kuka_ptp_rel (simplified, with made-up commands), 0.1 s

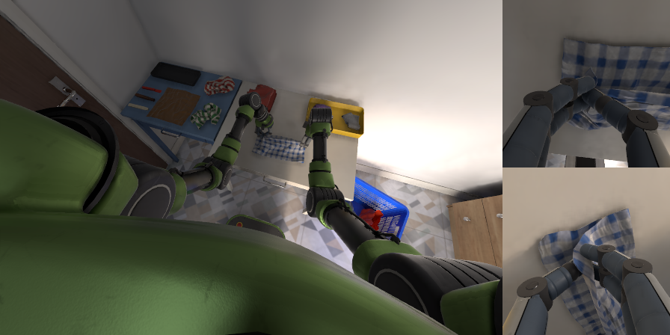R joints -12 25 75 -8 -75 -159, 621 -105 832, -24 5 -97, -96 13 24, 0, tips 0 -2 145, 12 2 146, -12 3 147. L joints -3 22 77 40 -92 102, 610 121 832, 0 0 -100, 9 -100 0, 0, tips 0 4 144, 12 0 146, -12 -3 146. Torso joints 629. Base. Camera 90 18 1610, 37 12 -92, 31 -95 0

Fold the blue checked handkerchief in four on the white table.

R: PTP_REL {A1 0.11, A2 1.75, A3 -3.60, A4 0.32, A5 0.96, A6 -0.56}
R: GRIP(0.1)
L: PTP_REL {A1 0.06, A2 1.42, A3 -3.07, A4 0.13, A5 0.56, A6 -0.83}
L: GRIP(0.3)
